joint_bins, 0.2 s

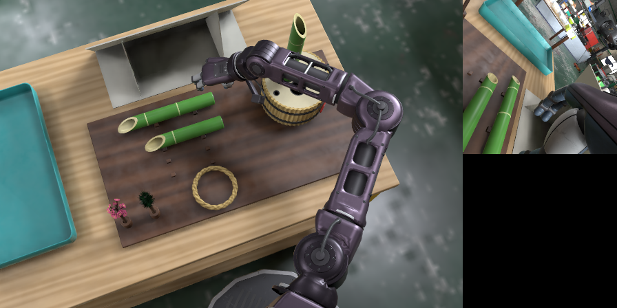R joints 77 92 -84 92 106 -43 -40, 452 -472 200, 15 -14 -98, 88 47 7, 48, tips 13 9 105, 20 69 106, 5 70 105, -8 34 55, -18 33 50. Torso joints 628. Base. Camera 174 10 1354, 13 -28 -95, -89 -45 1

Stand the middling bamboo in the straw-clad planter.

127 109 129 117 100 120 177 152 128 128 128 128 128 128 128 128 128 128 128 128 128 128 128 128 128 128 128
